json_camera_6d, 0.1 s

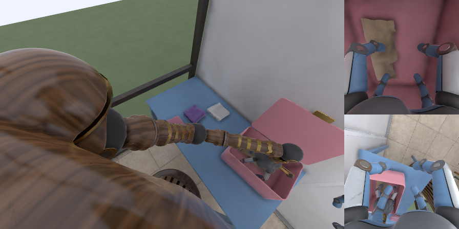R 681 412 466, 0 53 85, -98 15 -9, 90, tips 0 -55 179, 54 0 179, 0 54 179, -54 0 179. L 526 312 783, 2 51 86, -7 86 -51, 120, tips 0 70 179, 70 0 178, 0 -69 179, -70 0 179. Base. Head 35 58. Camera 1686, 0 -53 -85
{"right": {"position": [0.681, 0.412, 0.466], "rotation": [0.175, 0.833, -0.525, -0.985, 0.150, -0.090], "gripper": 0.090, "thumb": [0.000, -0.055, 0.179], "index": [0.054, 0.000, 0.179], "middle": [0.000, 0.054, 0.179], "ring": [-0.054, 0.000, 0.179]}, "left": {"position": [0.526, 0.312, 0.783], "rotation": [0.997, 0.049, -0.056, -0.071, 0.859, -0.507], "gripper": 0.120, "thumb": [0.000, 0.070, 0.179], "index": [0.070, 0.000, 0.178], "middle": [0.000, -0.069, 0.179], "ring": [-0.070, 0.000, 0.179]}, "base": [0.000, 0.000, 0.000], "head": [0.612, 1.012]}

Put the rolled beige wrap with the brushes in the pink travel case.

{"right": {"position": [0.681, 0.412, 0.466], "rotation": [0.175, 0.833, -0.525, -0.985, 0.150, -0.090], "gripper": 0.089, "thumb": [0.000, -0.055, 0.179], "index": [0.055, 0.000, 0.179], "middle": [0.000, 0.055, 0.179], "ring": [-0.055, 0.000, 0.179]}, "left": {"position": [0.526, 0.314, 0.788], "rotation": [0.998, 0.042, -0.050, -0.062, 0.855, -0.515], "gripper": 0.120, "thumb": [0.000, 0.070, 0.179], "index": [0.070, 0.000, 0.178], "middle": [0.000, -0.070, 0.179], "ring": [-0.070, 0.000, 0.179]}, "base": [0.000, 0.000, -0.001], "head": [0.611, 1.012]}
